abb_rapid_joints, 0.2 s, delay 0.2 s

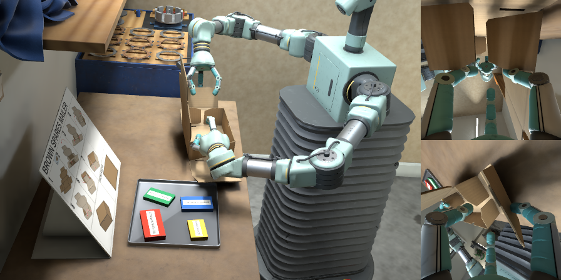R joints 87 53 -77 103 -90 81 0, 495 -149 958, 5 63 -78, -89 -32 -31, 73, tips 0 -44 147, 40 23 147, -38 22 147. L joints 76 48 -86 78 -33 73 6, 538 119 954, -6 -99 -14, 86 2 -51, 51, tips 0 33 147, 29 -18 147, -28 -16 147. Torso joints 272. Base. Camera 922 1489 1787, -24 -82 -52, -97 23 8
T_ROB_R: MoveAbsJ [87.2,52.6,-77.2,103.5,-89.9,81.3,-0.2], vmax, fine, tool0;
T_ROB_R: g_MoveTo 73.3;
T_ROB_R: Set_thumb [0.0,-43.9,146.7];
T_ROB_R: Set_index [40.1,23.5,147.0];
T_ROB_R: Set_middle [-37.7,21.7,146.9];
T_ROB_L: MoveAbsJ [75.7,47.9,-85.7,78.3,-33.5,73.4,5.5], vmax, fine, tool0;
T_ROB_L: g_MoveTo 50.7;
T_ROB_L: Set_thumb [0.0,33.1,146.5];
T_ROB_L: Set_index [29.4,-17.8,146.9];
T_ROB_L: Set_middle [-28.2,-16.1,146.8];
Set_torso [271.8];
Set_base [0.0,0.0,0.0];

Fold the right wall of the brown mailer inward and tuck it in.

T_ROB_R: MoveAbsJ [82.2,48.6,-68.2,103.3,-81.0,70.5,4.5], vmax, fine, tool0;
T_ROB_R: g_MoveTo 71.2;
T_ROB_R: Set_thumb [0.0,-43.5,147.2];
T_ROB_R: Set_index [36.6,20.8,146.4];
T_ROB_R: Set_middle [-38.4,22.3,147.0];
T_ROB_L: MoveAbsJ [74.5,47.5,-85.8,77.5,-33.5,73.6,4.4], vmax, fine, tool0;
T_ROB_L: g_MoveTo 60.0;
T_ROB_L: Set_thumb [0.0,39.7,147.5];
T_ROB_L: Set_index [38.5,-13.5,147.3];
T_ROB_L: Set_middle [-28.6,-16.2,146.9];
Set_base [0.1,0.0,0.0];
